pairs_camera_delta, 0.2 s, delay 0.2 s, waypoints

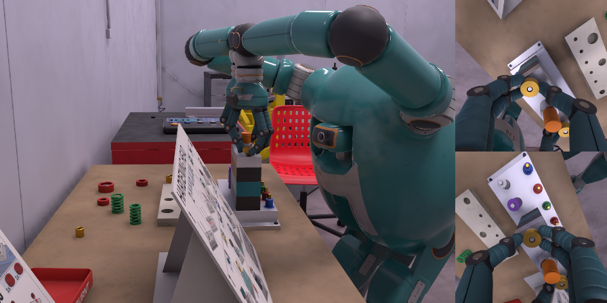R 37 -36 1169, -1 97 23, 92 10 -37, 22, tips 0 -20 145, 12 18 147, -12 19 147. L 46 -9 1062, -1 97 23, -83 -13 54, 18, tips 0 18 144, 12 -17 145, -12 -18 146. Base. Camera 414, 1 -97 -22

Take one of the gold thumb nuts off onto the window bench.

R: position x=+0 y=+0 z=+0 rotation rx=+0.2 ry=-48.5 rz=-11.5 grip=-18 thumb thumb_x=+0 thumb_y=+17 thumb_z=-7 index index_x=+0 index_y=-13 index_z=-6 middle middle_x=+0 middle_y=-14 middle_z=-6 | L: position x=+0 y=-1 z=+0 rotation rx=+0.6 ry=-48.5 rz=-11.3 grip=-14 thumb thumb_x=+0 thumb_y=-13 thumb_z=-5 index index_x=+0 index_y=+9 index_z=-3 middle middle_x=+0 middle_y=+10 middle_z=-3 | base forward=+0 left=+0 turn_left=+0.0
